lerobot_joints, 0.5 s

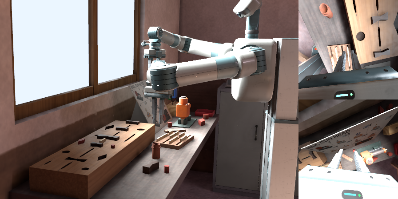R joints 98 46 -82 110 -80 101 -75, 559 -242 290, 0 0 -100, -64 -77 0, 47. L joints 80 36 -86 122 82 -92 -20, 492 130 123, 0 0 -100, 96 -27 0, 21. Torso joints 699. Base. Camera 302 1882 528, 13 -98 -17, -99 -14 2
{"right_j1.pos": 97.7, "right_j2.pos": 46.3, "right_j3.pos": -81.8, "right_j4.pos": 110.1, "right_j5.pos": -80.2, "right_j6.pos": 101.0, "right_j7.pos": -75.2, "right_grip.pos": 36, "left_j1.pos": 80.4, "left_j2.pos": 36.0, "left_j3.pos": -86.5, "left_j4.pos": 122.4, "left_j5.pos": 81.8, "left_j6.pos": -92.1, "left_j7.pos": -19.7, "left_grip.pos": 16, "t1.pos": 698.6, "forward.pos": 0.0, "left.pos": 0.0, "turn_left.pos": 0.0}

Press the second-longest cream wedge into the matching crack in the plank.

{"right_j1.pos": 97.7, "right_j2.pos": 46.3, "right_j3.pos": -81.8, "right_j4.pos": 110.1, "right_j5.pos": -80.2, "right_j6.pos": 100.9, "right_j7.pos": -75.1, "right_grip.pos": 36, "left_j1.pos": 74.3, "left_j2.pos": 21.7, "left_j3.pos": -90.9, "left_j4.pos": 124.8, "left_j5.pos": 73.9, "left_j6.pos": -92.6, "left_j7.pos": -4.9, "left_grip.pos": 16, "t1.pos": 698.7, "forward.pos": 0.0, "left.pos": 0.0, "turn_left.pos": 0.0}
